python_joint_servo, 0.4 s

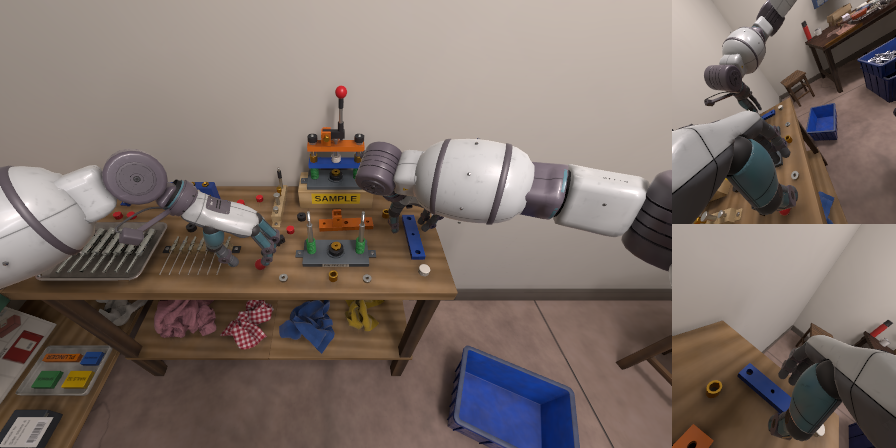R joints 102 36 -92 98 -129 110 -39, 744 -202 68, 5 -1 -100, 19 -98 2, 60, tips 21 18 153, 34 98 155, 9 98 155. L joints 81 65 -62 118 97 -58 -36, 584 184 137, 1 -6 -100, -18 98 -6, 47, tips 21 -24 153, 34 -92 154, 9 -92 154. Torso joints 444. Base. Head 0 46. Camera 214 0 620, 69 0 -72, 0 -100 0
right.servo_j([1.784, 0.628, -1.609, 1.716, -2.248, 1.922, -0.688])
right.gripper.move(0.060)
right.move_thumb(0.021, 0.018, 0.153)
right.move_index(0.034, 0.098, 0.155)
right.move_middle(0.009, 0.098, 0.155)
left.servo_j([1.409, 1.126, -1.079, 2.068, 1.694, -1.015, -0.628])
left.gripper.move(0.047)
left.move_thumb(0.021, -0.024, 0.153)
left.move_index(0.034, -0.092, 0.154)
left.move_middle(0.009, -0.092, 0.154)
torso.move(0.444)
base.move(0.000, 0.000, 0.000)
head.move(-0.004, 0.803)

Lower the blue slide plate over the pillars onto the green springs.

right.servo_j([1.846, 0.590, -1.714, 1.597, -2.087, 1.902, -0.554])
right.move_index(0.034, 0.097, 0.155)
left.servo_j([1.408, 1.127, -1.079, 2.068, 1.695, -1.013, -0.629])
left.move_thumb(0.021, -0.025, 0.153)
